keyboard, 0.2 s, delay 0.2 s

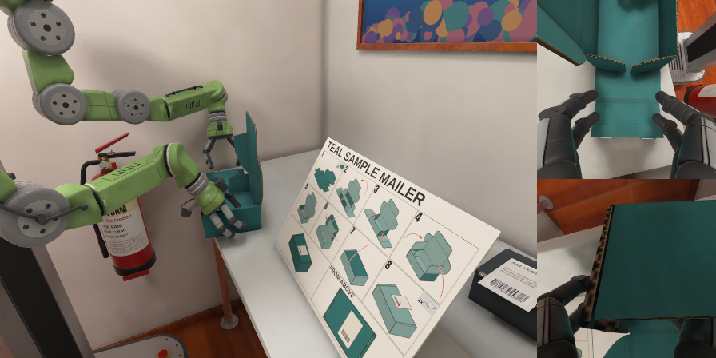R -113 464 722, 56 83 10, -17 -1 98, 50, tips 18 -33 132, 18 33 132, -18 32 131, -18 -33 132. L -184 404 1027, 8 91 -40, -98 1 -18, 79, tips 19 48 146, 18 -47 146, -18 -48 147, -18 48 147. Base. Camera 490, -3 42 91, 100 7 0

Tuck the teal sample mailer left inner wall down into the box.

R> a5 f2 w2 k1 j6 x1
